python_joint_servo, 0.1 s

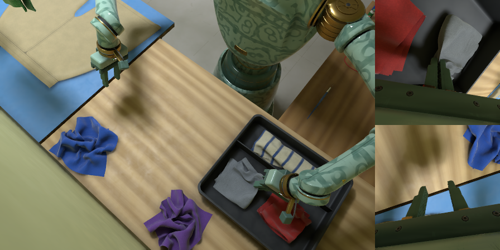R joints 94 44 -77 96 106 -105 -6, 603 -230 102, 25 2 -97, 97 0 25, 40. L joints 97 66 -97 85 135 -75 46, 553 354 38, 10 -45 -88, 22 -86 47, 3. Torso joints 214. Base. Camera 856 304 933, -32 -26 -91, -65 76 1
right.servo_j([1.637, 0.770, -1.345, 1.680, 1.848, -1.828, -0.112])
right.gripper.move(0.040)
left.servo_j([1.700, 1.153, -1.698, 1.490, 2.361, -1.301, 0.797])
left.gripper.move(0.003)
torso.move(0.214)
base.move(0.000, 0.000, 0.000)

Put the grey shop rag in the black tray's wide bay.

left.servo_j([1.685, 1.154, -1.698, 1.468, 2.359, -1.314, 0.759])
left.gripper.move(0.000)
